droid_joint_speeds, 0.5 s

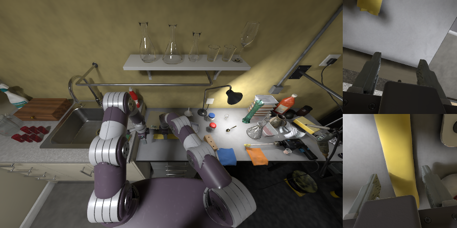R joints -26 91 -13 56 0 45 -64, 545 49 847, 0 0 -100, 100 1 0, 71. L joints 1 48 11 102 1 19 -84, 457 197 934, 1 0 -100, -99 -13 -1, 61. Torso joints 820. Base. Head 0 48. Camera 23 1 1695, 67 0 -74, 0 -100 0

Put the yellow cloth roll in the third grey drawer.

[-0.01, 0.06, 0.00, -0.08, 0.00, 0.03, 0.01, 0.25, 0.00, -0.03, 0.01, 0.02, 0.02, 0.01, -0.23, 0.35, 0.000, 0.000, 0.000, 0.000, 0.00, 0.00]
